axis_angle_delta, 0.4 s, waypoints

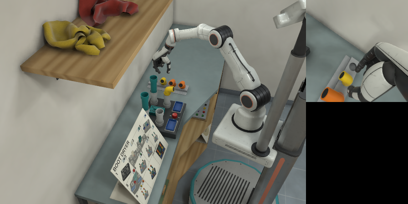R 739 -212 142, -23 -6 -97, 94 23 -24, 27, tips 21 33 176, 21 101 178, 9 62 105, -14 57 94, -31 56 84. Base. Camera -90 1134 1283, 42 -61 -67, -83 -55 -2

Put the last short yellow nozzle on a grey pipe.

position: 0.2 0.1 -6.0; rotation: -0.31 -0.48 0.82 0.6; gripper: 2.8; thumb: 0.0 0.0 0.0; index: 0.0 0.0 0.0; middle: 0.0 0.0 0.0; ring: 0.0 0.0 0.0; little: 0.0 0.0 0.0
base: 0.0 0.0 0.0
